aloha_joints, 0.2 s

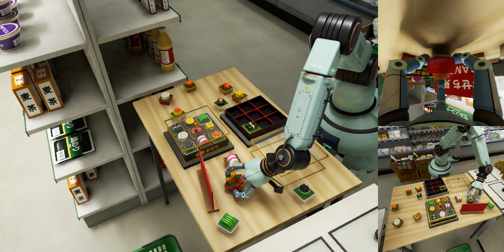R joints -26 34 105 -69 48 74, 516 93 42, 41 -51 -76, 91 24 34, 52, tips 0 -34 146, 30 17 146, -29 17 146. Torso joints 227. Base. Camera 865 678 927, -25 -70 -67, -91 41 -10
[-0.462, 0.586, 1.831, -1.212, 0.836, 1.289, 0.37, 0.000, -0.034, 0.146, 0.030, 0.017, 0.146, -0.029, 0.017, 0.146, 0.227, 0.000, 0.000, 0.000]

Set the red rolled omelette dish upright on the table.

[-0.461, 0.594, 1.830, -1.219, 0.833, 1.298, 0.26, 0.000, -0.026, 0.144, 0.021, 0.011, 0.143, -0.021, 0.012, 0.143, 0.227, 0.000, 0.000, 0.000]
